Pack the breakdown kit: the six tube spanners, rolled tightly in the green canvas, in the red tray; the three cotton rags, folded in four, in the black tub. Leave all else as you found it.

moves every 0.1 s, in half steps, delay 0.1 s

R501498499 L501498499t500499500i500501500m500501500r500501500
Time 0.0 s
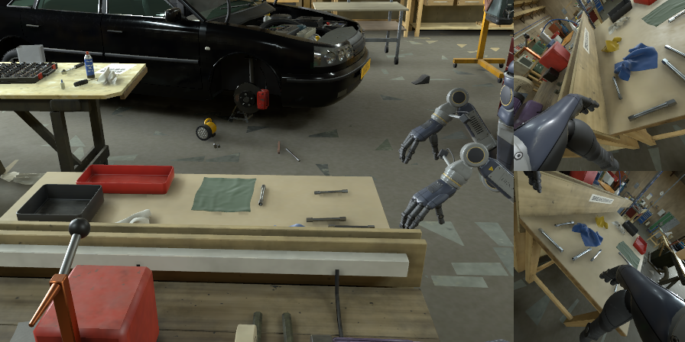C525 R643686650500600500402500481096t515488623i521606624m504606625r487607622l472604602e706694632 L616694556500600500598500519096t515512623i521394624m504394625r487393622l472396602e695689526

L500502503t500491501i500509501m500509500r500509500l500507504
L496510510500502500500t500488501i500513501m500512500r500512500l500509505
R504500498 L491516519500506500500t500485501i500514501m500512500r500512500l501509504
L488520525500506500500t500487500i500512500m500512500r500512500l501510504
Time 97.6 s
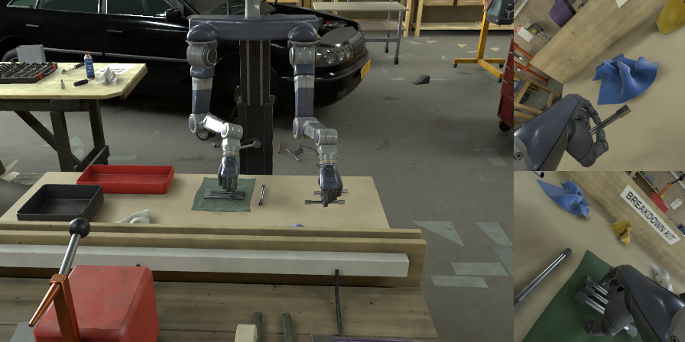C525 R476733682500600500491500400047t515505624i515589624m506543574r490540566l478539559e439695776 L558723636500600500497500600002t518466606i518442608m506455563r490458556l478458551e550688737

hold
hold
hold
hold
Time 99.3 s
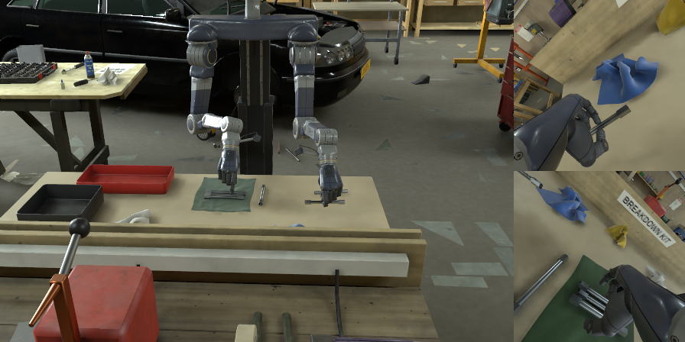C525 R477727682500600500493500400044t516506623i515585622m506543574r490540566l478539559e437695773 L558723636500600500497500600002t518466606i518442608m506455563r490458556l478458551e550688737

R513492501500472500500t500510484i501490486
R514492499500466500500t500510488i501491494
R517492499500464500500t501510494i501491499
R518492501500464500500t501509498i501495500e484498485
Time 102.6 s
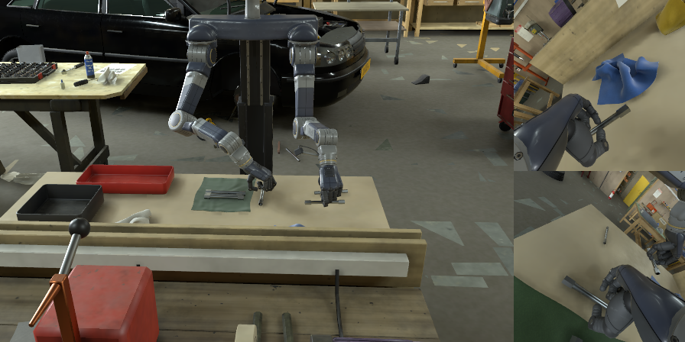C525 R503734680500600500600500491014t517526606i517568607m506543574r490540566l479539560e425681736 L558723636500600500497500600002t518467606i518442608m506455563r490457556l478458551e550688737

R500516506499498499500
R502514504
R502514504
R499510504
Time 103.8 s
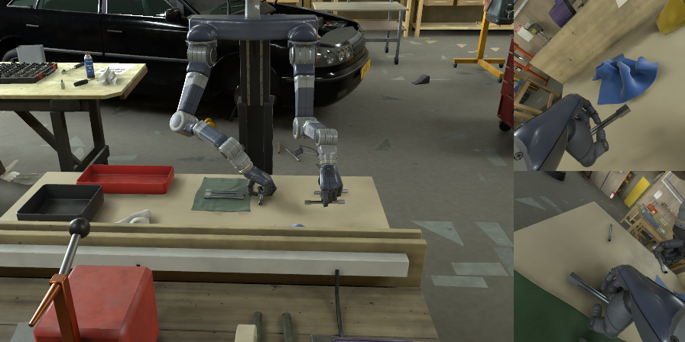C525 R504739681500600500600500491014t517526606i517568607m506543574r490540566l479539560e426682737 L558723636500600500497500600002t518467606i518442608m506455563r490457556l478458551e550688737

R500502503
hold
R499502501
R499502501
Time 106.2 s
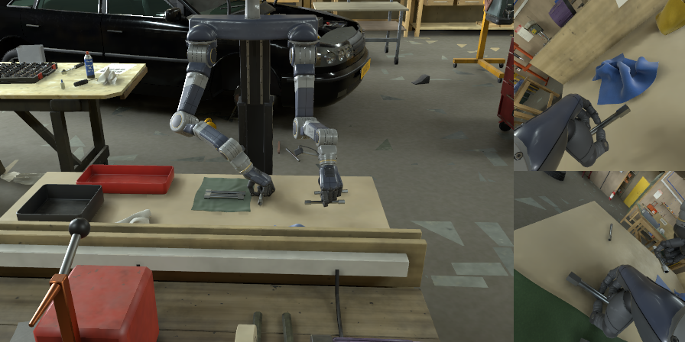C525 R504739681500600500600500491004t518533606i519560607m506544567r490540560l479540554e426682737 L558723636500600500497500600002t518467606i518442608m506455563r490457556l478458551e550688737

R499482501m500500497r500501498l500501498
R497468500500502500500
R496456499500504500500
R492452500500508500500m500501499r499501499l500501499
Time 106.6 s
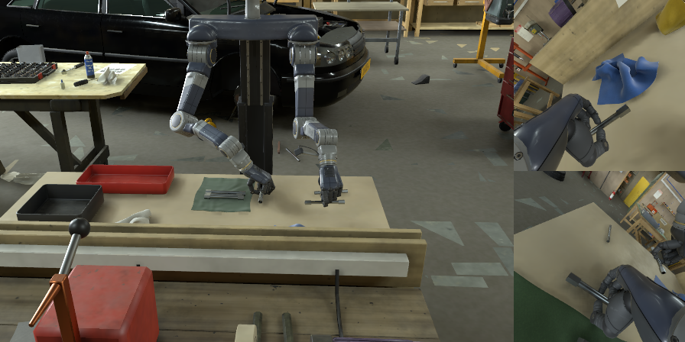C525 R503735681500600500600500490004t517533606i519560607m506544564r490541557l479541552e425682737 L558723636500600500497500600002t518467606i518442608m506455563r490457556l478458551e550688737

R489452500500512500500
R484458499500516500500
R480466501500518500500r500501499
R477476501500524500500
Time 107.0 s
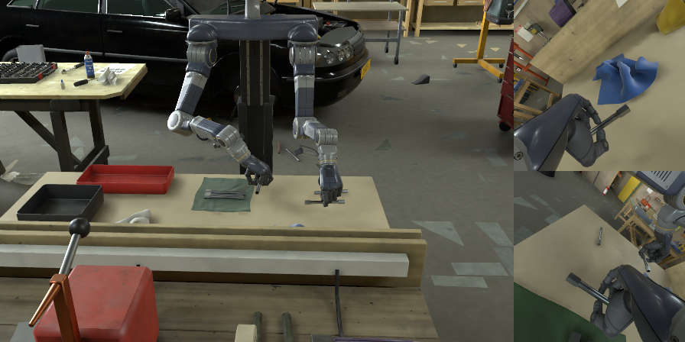C525 R501725680500600500598500481004t517533606i519560607m506544563r490541557l478541552e422683740 L558723636500600500497500600002t518467606i518442608m506455563r490457556l478458551e550688737

R477486501500528500500
R479492502501530501500
R477494501501532501500e497512527
R476496500500532500500e498512531
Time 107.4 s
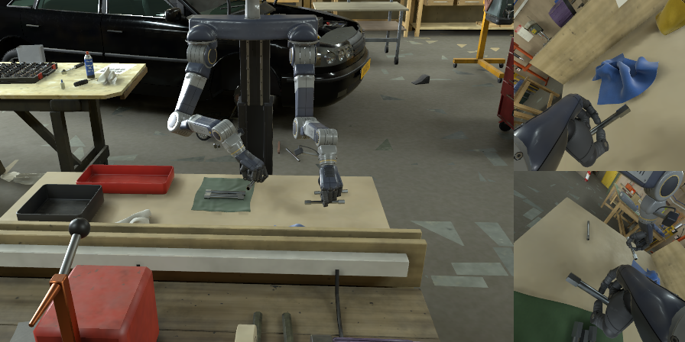C525 R496723680500600501592500460004t517533606i519560607m506544563r490542556l478542551e421686747 L558723636500600500497500600002t518467606i518442608m506455563r490457556l478458551e550688737

R476500500500532500500e504516534
R476500502499532501500e508516535
R475498501499532501500
R475498501500532500500
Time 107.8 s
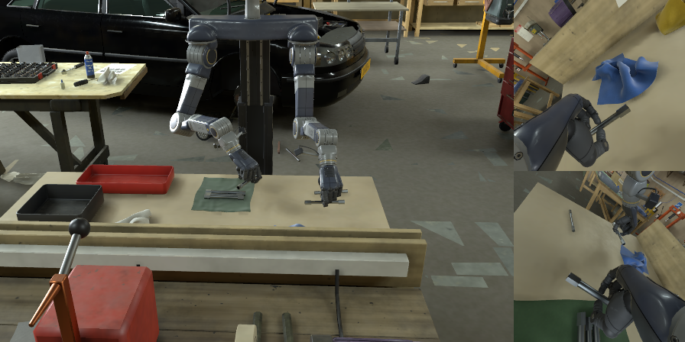C525 R490723680500600500579500439004t517533606i519560607m506544563r490542556l478542551e423689755 L558723636500600500497500600002t518467606i518442608m506455563r490457556l478458551e550688737

R475498501500532500500
R475498501499532501500
R475500501499532501500
R475500501500532500500
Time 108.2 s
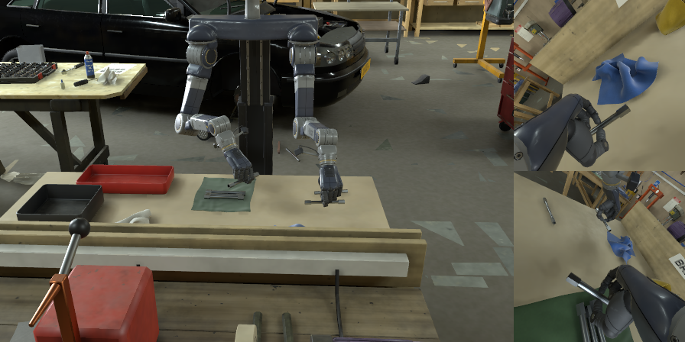C525 R485722680500600500562500421004t517533606i519560607m506544563r490542556l478542551e428692763 L558723636500600500497500600002t518467606i518442608m506455563r490457556l478458551e550688737

R475498501501532501500
R475498501501532501500
R475500501500532500500
R475500501499532501500
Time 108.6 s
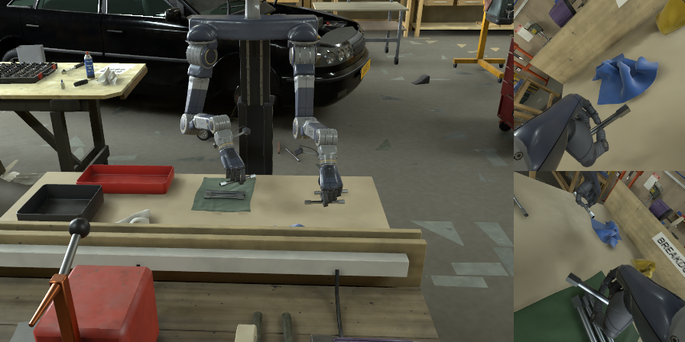C525 R479723679500600501540501408004t517533606i519560607m506544563r490542556l478542551e432694768 L558723636500600500497500600002t518467606i518442608m506455563r490457556l478458551e550688737

R475498501499532501500
R477500501500532500500
R479502499500532500500
R479506499500530500500
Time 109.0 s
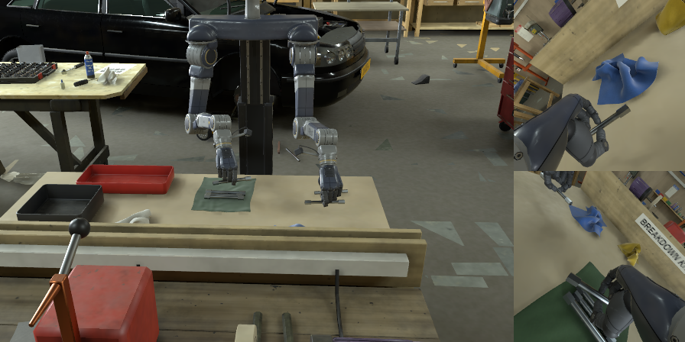C525 R474723679500600501517500401004t517533606i519560607m506544563r490542556l478542551e435694771 L558723636500600500497500600002t518467606i518442608m506455563r490457556l478458551e550688737

R475512501499528501500
R475520501499524501500
R477528501500520500500
R483526501500514500500
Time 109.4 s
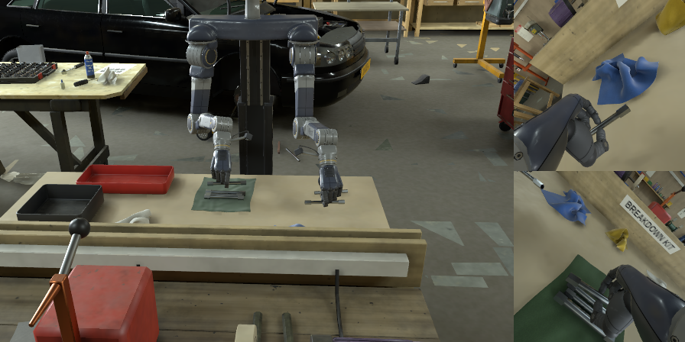C525 R469727679500600500497500400004t517533606i519560607m506544563r490542556l478542551e438695774 L558723636500600500497500600002t518467606i518442608m506455563r490457556l478458551e550688737

R489520500500510500500
R493512502500506500500
hold
hold
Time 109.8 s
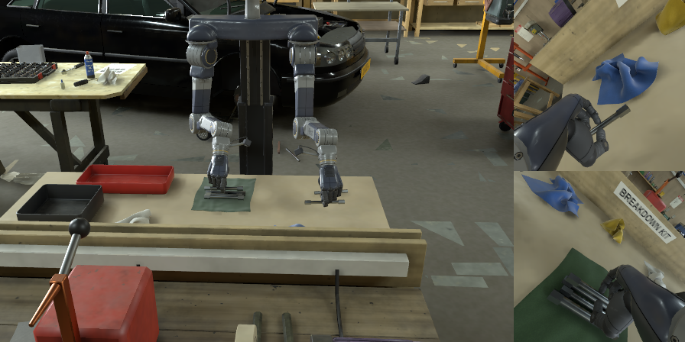C525 R467731678500600500490500400004t517533606i519560607m506544563r490542556l478542551e439695776 L558723636500600500497500600002t518467606i518442608m506455563r490457556l478458551e550688737

R499498501
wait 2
R500502503
R500504503
R500506503
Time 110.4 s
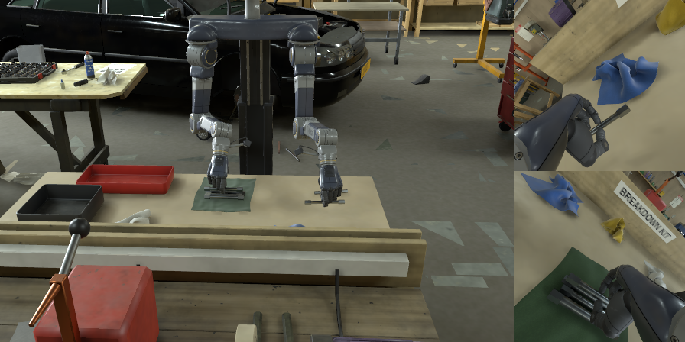C525 R467731678500600500490501400004t517533606i519560607m506544563r490542556l478542551e439695776 L558723636500600500497500600002t518467606i518442608m506455563r490457556l478458551e550688737

R499506501
R499506501
R500506503
R500506503
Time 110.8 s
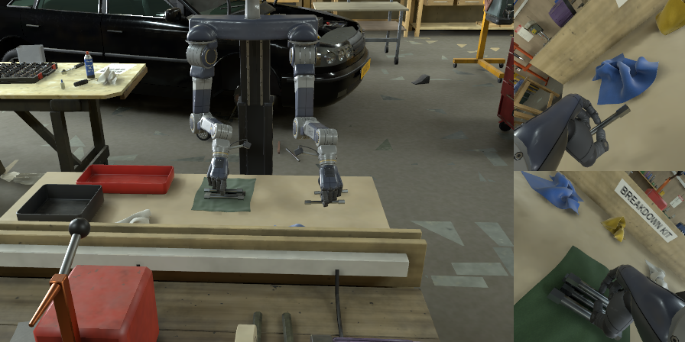C525 R467733678500600500490500400004t517533606i519560607m506544563r490542556l478542551e439695776 L558723636500600500497500600002t518467606i518442608m506455563r490457556l478458551e550688737

R500506503
R500506503499500501500
R499504501
R499502501
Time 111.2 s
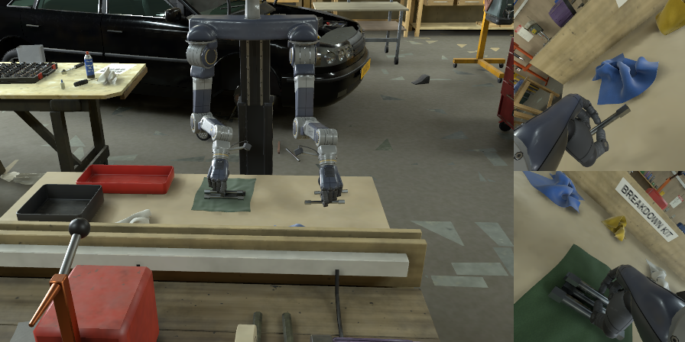C525 R467735678500600500490500400004t517533606i519560607m506544563r490542556l478542551e440695777 L558723636500600500497500600002t518467606i518442608m506455563r490457556l478458551e550688737

hold
R500500503
hold
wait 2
Rt501503499i500497499
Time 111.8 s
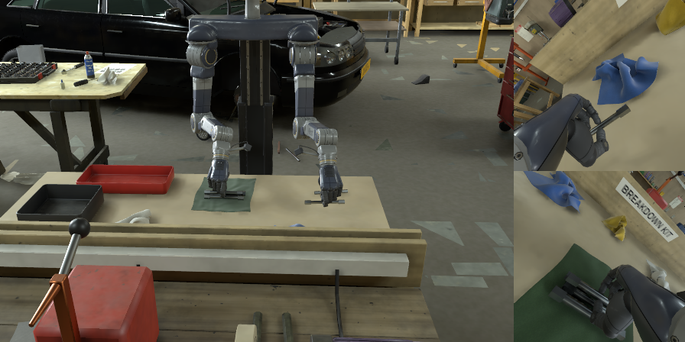C525 R467735678499600500490500400004t517533606i519560607m506544563r490542556l478542551e440695777 L558723636500600500497500600002t518467606i518442608m506455563r490457556l478458551e550688737

Rt500499500i500499500
Rt500498500i500501500
Rt500498499i500503500
Rt500498500
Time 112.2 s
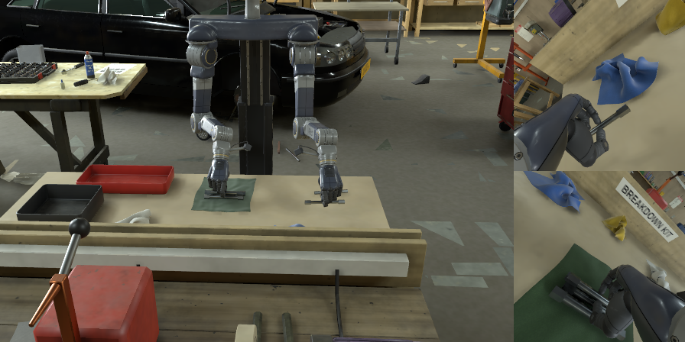C525 R467735678499600500490500400007t518531607i518561607m506544563r490542556l478542551e440695777 L558723636500600500497500600002t518467606i518442608m506455563r490457556l478458551e550688737

Rt500499500
Rm500499502r500499502l500499501
Ri500501500m500499505r500499504l501498503
Rm500500506r500499503l501498503
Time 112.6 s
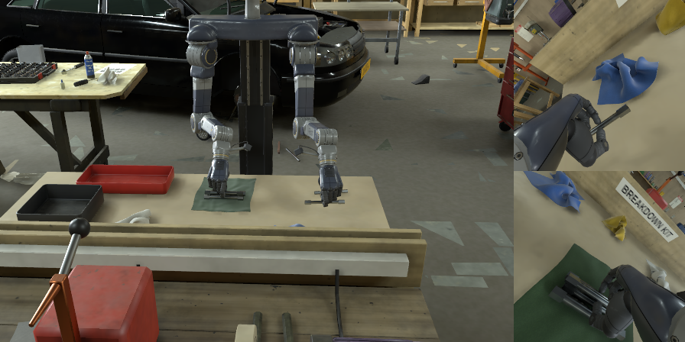C525 R467735678499600500490500400009t518530606i518563607m506544564r490541557l478541552e440695777 L558723636500600500497500600002t518467606i518442608m506455563r490457556l478458551e550688737

Rm500500506l501499505
Rm500500505r500500502
Rl500500503
R499494501m500500502r500500502l500500502
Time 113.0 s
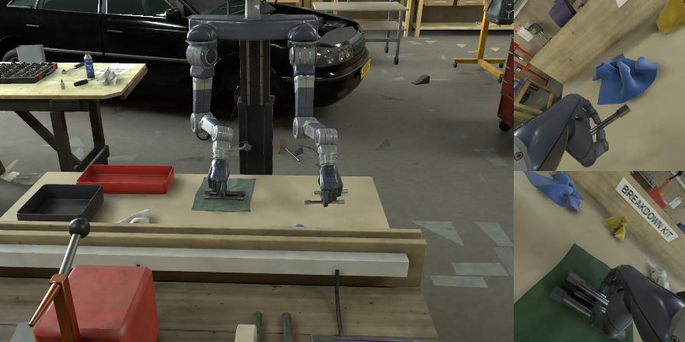C525 R467735678499600500490500400009t518530606i518564607m506543572r490541561l479539557e440695777 L558723636500600500497500600002t518467606i518442608m506455563r490457556l478458551e550688737

R499486501r500500502
R500482503m500500501r500500502
R499484504m500500501r500500502l500500501
R499484504r500500502
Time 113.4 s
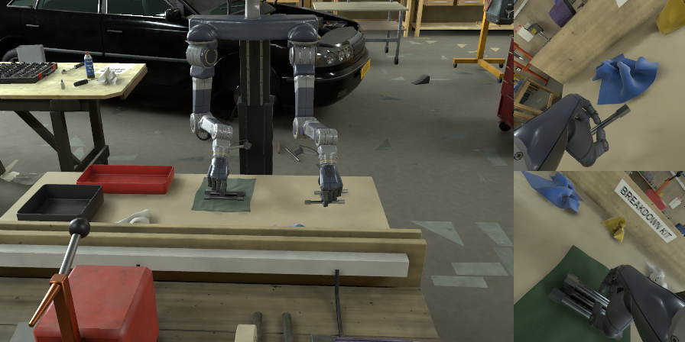C525 R467732678499600500490500400009t518530606i518564607m506543573r490541563l478539559e439695776 L558723636500600500497500600002t518467606i518442608m506455563r490457556l478458551e550688737

R499484501r500500502
R499488501
hold
R500498503
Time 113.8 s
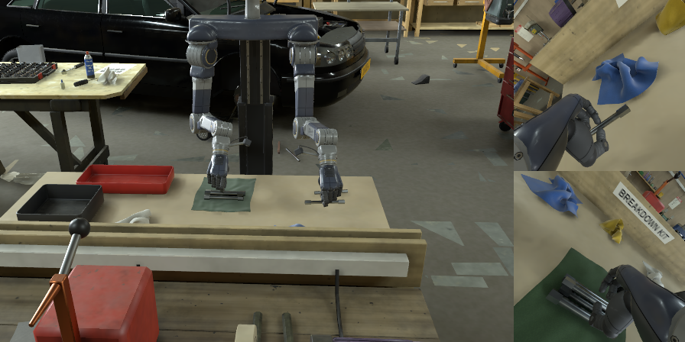C525 R467729679499600500490500400009t518530606i518564607m506543574r490541565l478539559e439695776 L558723636500600500497500600002t518467606i518442608m506455563r490457556l478458551e550688737

hold
hold
hold
hold
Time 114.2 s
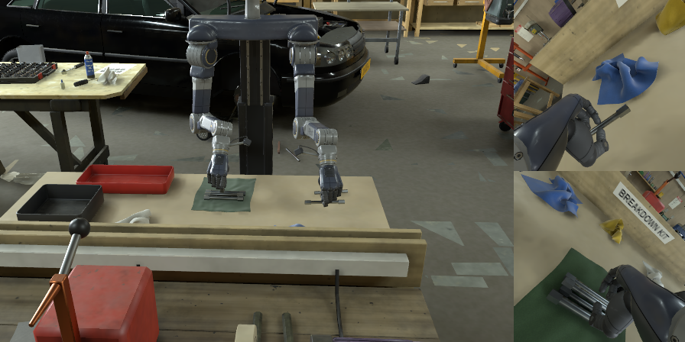C525 R467729679499600500490500400009t518530606i518564607m506543574r490541565l478539559e439695776 L558723636500600500497500600002t518467606i518442608m506455563r490457556l478458551e550688737

hold
hold
R486484503 L488496508
R470468505 L475494515
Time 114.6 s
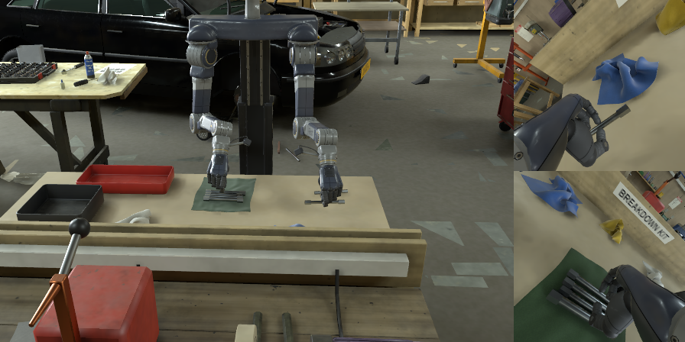C525 R466728679499600500490500400009t518530606i518564607m506543574r490541565l478539559e439695776 L557723636500600500497500600002t518467606i518442608m506455563r490457556l478458551e549689738

R456458506 L461492524
R447454508 L450492530
R444460508 L440492532500502500500
R445470509500496500500 L436494534
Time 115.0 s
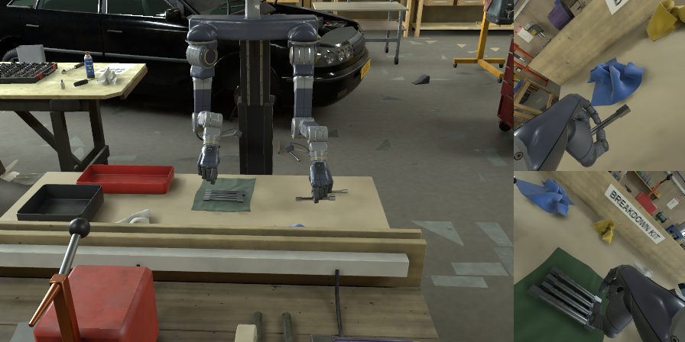C525 R455719680500600500490500400009t518530606i518564607m506543574r490541565l478539559e440695778 L547721642500600500497500600002t518467606i518442608m506455563r490457556l478458551e547691743

R449480508500494500500 L433496534500504500500
R452486508500494500500 L431498534
R452490508500494500500 L429500535500504500500
R452492508500496500500 L429500535500504500500t500494497
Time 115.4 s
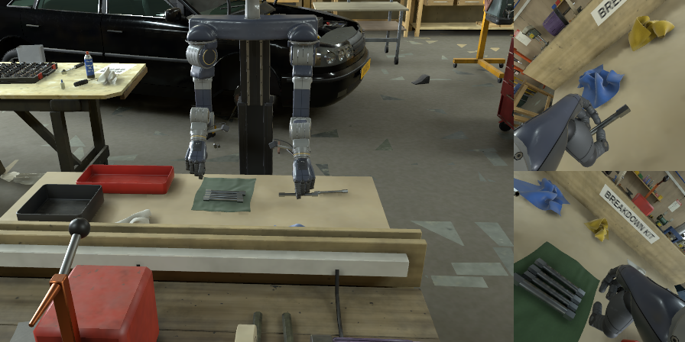C525 R444716681500600500495500400009t518530606i518564607m506543574r490541565l478539559e442695779 L532721649500600500500500600002t518467606i518442608m506455563r490457556l478458551e545693749

R452492508500496500500 L431498534
R452492508500494500500 L431498534501504501500
R451492506500494500500 L431498534
R451492506500494500500 L431500534500504500500
